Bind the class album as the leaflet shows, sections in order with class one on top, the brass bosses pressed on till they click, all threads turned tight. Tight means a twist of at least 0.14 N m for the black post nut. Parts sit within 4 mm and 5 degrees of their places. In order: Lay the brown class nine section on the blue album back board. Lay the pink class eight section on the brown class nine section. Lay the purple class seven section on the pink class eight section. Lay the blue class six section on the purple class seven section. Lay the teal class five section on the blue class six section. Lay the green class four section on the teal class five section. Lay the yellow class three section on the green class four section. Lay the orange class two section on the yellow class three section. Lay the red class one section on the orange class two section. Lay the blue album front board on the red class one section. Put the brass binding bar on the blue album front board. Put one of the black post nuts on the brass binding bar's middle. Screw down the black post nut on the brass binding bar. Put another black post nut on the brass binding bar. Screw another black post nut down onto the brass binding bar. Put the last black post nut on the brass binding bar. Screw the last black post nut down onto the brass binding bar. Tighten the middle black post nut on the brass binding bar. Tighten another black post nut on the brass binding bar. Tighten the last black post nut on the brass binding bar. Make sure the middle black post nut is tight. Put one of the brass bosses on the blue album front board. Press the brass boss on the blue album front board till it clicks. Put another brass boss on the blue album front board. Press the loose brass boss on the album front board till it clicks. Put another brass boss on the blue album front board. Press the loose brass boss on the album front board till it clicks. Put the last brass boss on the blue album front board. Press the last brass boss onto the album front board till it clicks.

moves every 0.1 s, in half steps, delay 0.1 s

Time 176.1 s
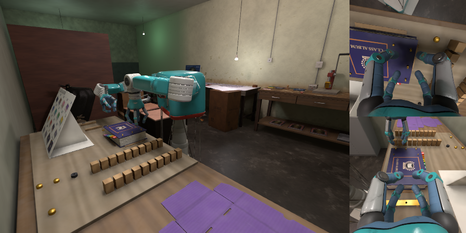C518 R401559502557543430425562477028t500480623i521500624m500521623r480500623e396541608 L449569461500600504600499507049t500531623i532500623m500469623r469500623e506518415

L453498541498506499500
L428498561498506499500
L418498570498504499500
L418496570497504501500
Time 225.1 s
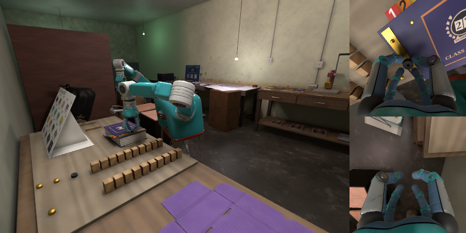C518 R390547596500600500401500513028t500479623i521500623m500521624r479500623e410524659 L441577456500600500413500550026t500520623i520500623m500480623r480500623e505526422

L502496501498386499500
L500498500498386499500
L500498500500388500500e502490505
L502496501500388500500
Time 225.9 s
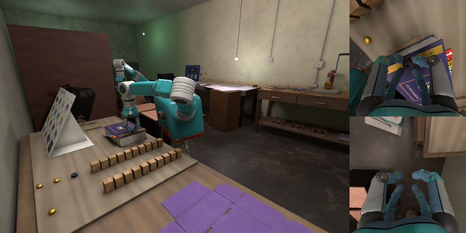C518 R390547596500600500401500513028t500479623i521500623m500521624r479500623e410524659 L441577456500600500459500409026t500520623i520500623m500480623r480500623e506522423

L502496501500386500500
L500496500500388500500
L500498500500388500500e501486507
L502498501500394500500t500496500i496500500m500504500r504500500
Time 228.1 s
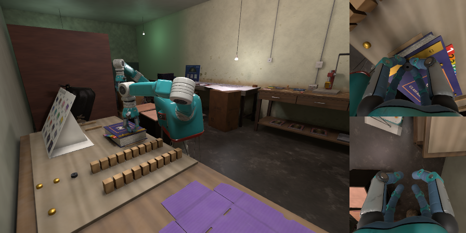C518 R390547596500600500401500513028t500479623i521500623m500521624r479500623e410524659 L441578456500600500432500427015t500514622i514500622m500485623r485500623e506523423

L504496500500612500500e499506497
L504496500500612500500
L504496500500612500500
L504496500500610500500
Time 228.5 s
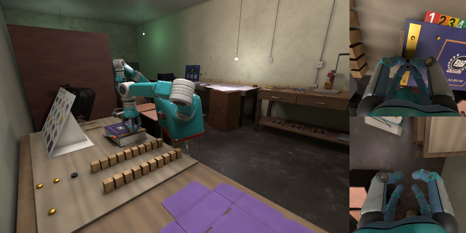C518 R390547596500600500401500513028t500479623i521500623m500521624r479500623e410524659 L441578456500600500400500501015t500514622i514500622m500485623r485500623e505524423

L504496500500612500500e501504498
L503496499500612500500
L503496499500612500500
L503496499499610502500
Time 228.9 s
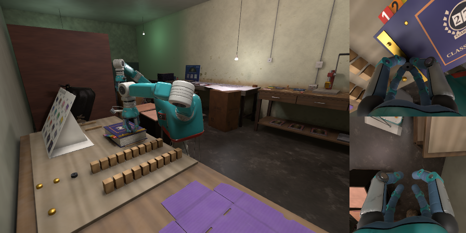C518 R390547596500600500401500513028t500479623i521500623m500521624r479500623e410524659 L441578456501600500433501574015t500514622i514500622m500485623r485500623e505526422

L503496499499610502500e501504498
L503496499500612500500
L503496499500612500500
L503496499500612500500e501502498
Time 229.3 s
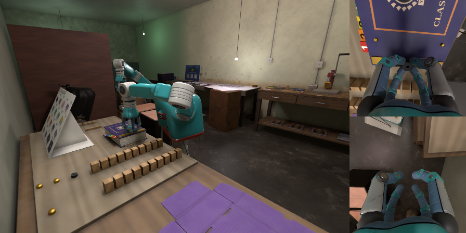C518 R390547596500600500401500513028t500479623i521500623m500521624r479500623e410524659 L441578456500600500509500600015t500514622i515500622m500485623r486500623e504527421

L503496499500610500500
L503496499500612500500
L503496499500612500500
L503496499500612500500
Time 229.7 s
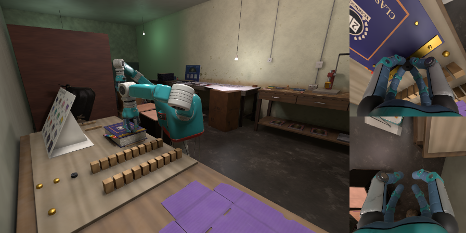C518 R390547596500600500401500513028t500479623i521500623m500521624r479500623e410524659 L441578456501600500579500562015t500514622i515500622m500485623r486500622e504529421

L503496499500612500500e501502498
L503496499500610500500
L503496499500590500500t500493496i489500494m500512494r511500494
L503494499500552500500t500501500i499500500m500501500r501500500
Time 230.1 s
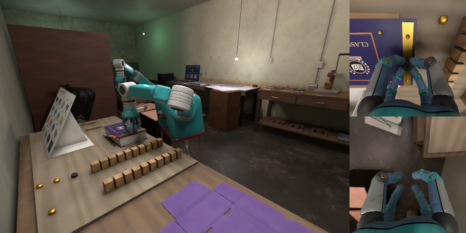C518 R390547596500600500401500513028t500479623i521500623m500521624r479500623e410524659 L441578456500600500599499485016t500514622i515500622m500485623r486500623e504530420

L502492501500496500500t500502500i501500500m500499500r499500500
L502492501500436500500t500503500i502500500m500498500r497500500
L502494501500400500500t500503500i502500499m500498499r497500499e505490504
L502496501500388500500
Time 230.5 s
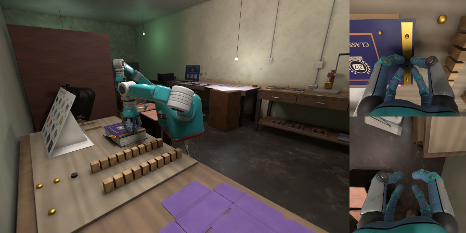C518 R390547596500600500401500513028t500479623i521500623m500521624r479500623e410524660 L441578456501600500600499503021t500517622i518500623m500482624r483500623e503530420

L502496501499388502500t500501500
L502496501500388500500i501500500m500499500r498500500
L502498501500386500500t500501500m500499500e503490503
L500498500500386500500i501500501r499500501
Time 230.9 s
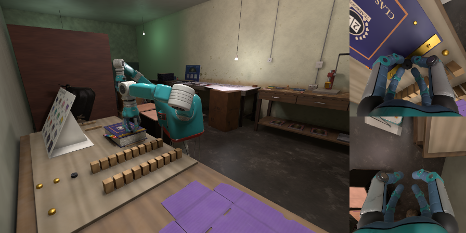C518 R390547596500600500401500513028t500479623i521500623m500521624r479500623e410524659 L441577456500600500565500576024t500518622i519500622m500481623r481500622e504529420

L502496501500388500500r499500501
L502498501500388500500t500501501
L502498501500386500500m500499500e504490506
L502496501500388500500
